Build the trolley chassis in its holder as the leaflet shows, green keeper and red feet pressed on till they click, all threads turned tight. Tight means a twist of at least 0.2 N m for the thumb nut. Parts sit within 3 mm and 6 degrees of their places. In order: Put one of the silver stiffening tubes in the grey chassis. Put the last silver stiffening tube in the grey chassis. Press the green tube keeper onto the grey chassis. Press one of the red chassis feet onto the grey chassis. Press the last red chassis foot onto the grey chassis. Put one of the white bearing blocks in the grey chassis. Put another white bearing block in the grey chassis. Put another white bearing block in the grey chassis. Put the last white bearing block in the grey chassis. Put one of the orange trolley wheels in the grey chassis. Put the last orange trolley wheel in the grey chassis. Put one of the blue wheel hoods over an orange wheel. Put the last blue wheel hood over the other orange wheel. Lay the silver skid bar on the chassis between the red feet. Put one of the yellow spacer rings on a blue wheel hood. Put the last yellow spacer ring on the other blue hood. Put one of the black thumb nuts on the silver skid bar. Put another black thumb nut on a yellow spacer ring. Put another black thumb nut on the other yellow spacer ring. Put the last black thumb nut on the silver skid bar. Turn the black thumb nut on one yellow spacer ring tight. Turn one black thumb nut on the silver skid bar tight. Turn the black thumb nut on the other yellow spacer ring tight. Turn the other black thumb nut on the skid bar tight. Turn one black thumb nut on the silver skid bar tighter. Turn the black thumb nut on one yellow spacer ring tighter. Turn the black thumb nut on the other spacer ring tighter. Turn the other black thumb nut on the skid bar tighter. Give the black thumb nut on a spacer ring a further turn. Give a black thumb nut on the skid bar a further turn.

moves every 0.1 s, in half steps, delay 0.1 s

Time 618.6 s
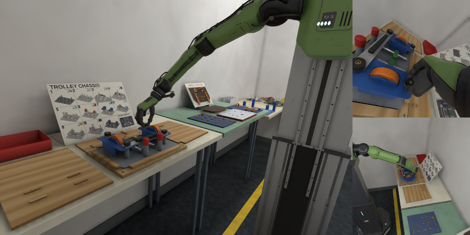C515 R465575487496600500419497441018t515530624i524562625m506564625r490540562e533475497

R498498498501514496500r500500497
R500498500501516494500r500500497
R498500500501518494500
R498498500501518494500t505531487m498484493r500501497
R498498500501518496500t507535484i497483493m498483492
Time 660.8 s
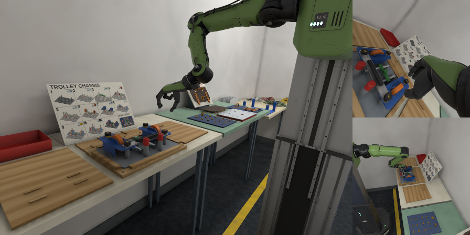C515 R491548465479595524406474521038t515520624i523573625m506573625r490540566e525455499

hold
hold
hold
hold
hold
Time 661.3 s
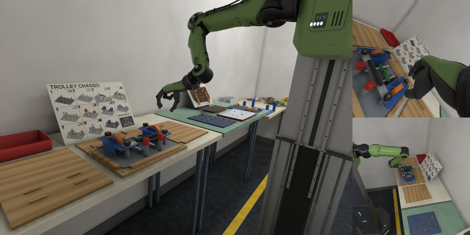C515 R491548465479595524406474521038t515520624i523573625m506573625r490540566e525455499

done
